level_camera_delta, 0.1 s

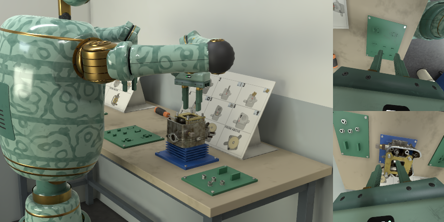R 88 404 1572, 1 100 1, -84 0 55, 38. L -140 394 1814, -1 100 1, -81 0 -58, 30. Base. Camera 606, 0 26 97, 100 -1 0

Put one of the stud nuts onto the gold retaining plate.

R507501461499454500483 L500500500 B500500500
